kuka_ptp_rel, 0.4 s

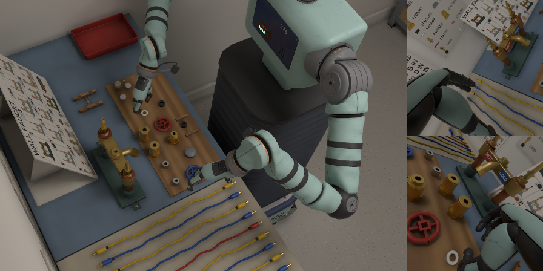R joints 26 49 -48 115 52 -64 49, 402 -142 56, -4 7 -100, 85 52 0, 19, tips 13 17 90, 14 61 92, 5 37 62. L joints 22 49 -5 130 89 -114 60, 410 253 245, 0 0 -100, -94 34 0, 81, tips 13 10 103, 18 -89 104, 3 -90 105. Torso joints 343. Base. Camera 813 694 1458, -32 -40 -86, -86 50 9

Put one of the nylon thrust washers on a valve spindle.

R: PTP_REL {A1 -2.70, A2 0.39, A3 -0.06, A4 -0.92, A5 -2.81, A6 3.13, A7 -1.23}
R: GRIP(19.6)
L: PTP_REL {A1 0.02, A2 0.01, A3 -0.03, A4 0.03, A5 0.00, A6 -0.03, A7 0.06}
